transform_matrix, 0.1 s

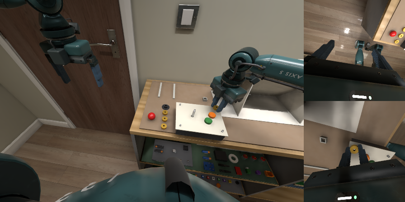R 495 -204 71, 0 0 -100, -88 -47 0, 22. L 394 289 217, 0 0 -100, 0 -100 0, 110. Base. Camera 111 13 437, 71 12 -69, 16 -99 0
right matrix: 0.470 -0.883 -0.003 0.495 -0.883 -0.470 0.002 -0.204 -0.003 0.002 -1.000 0.071; gripper: 0.022
left matrix: 1.000 -0.001 0.000 0.394 -0.001 -1.000 0.000 0.289 0.000 0.000 -1.000 0.217; gripper: 0.110
base: 0.000 0.000 0.000

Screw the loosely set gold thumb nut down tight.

right matrix: 0.268 -0.963 -0.003 0.494 -0.963 -0.268 0.003 -0.205 -0.003 0.002 -1.000 0.071; gripper: 0.014
left matrix: 1.000 0.000 0.000 0.394 0.000 -1.000 0.000 0.288 0.000 0.000 -1.000 0.217
